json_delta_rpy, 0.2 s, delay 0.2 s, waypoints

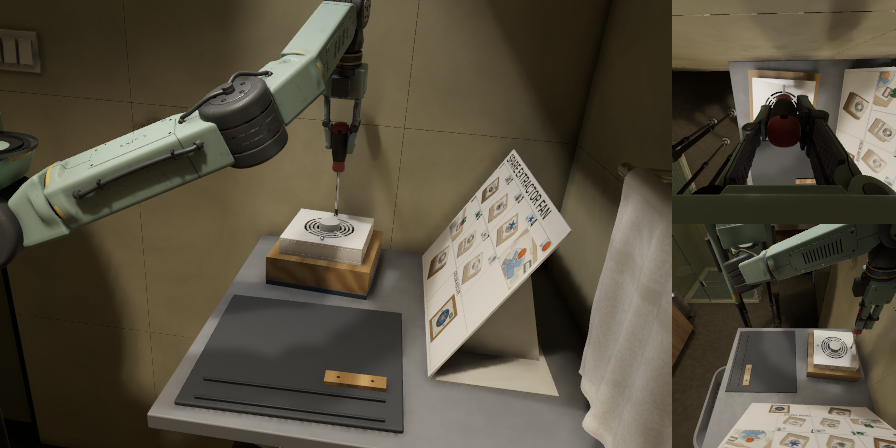R 765 254 265, 5 12 -99, 92 -38 0, 31. Base. Camera 496 -749 522, 24 89 -39, 97 -23 7

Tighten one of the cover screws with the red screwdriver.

{"arm": {"position": {"x": 1.0, "y": 0.0, "z": -3.0}, "rotation": {"roll": -1.0, "pitch": 7.2, "yaw": -56.1}, "grip": 0.16}}
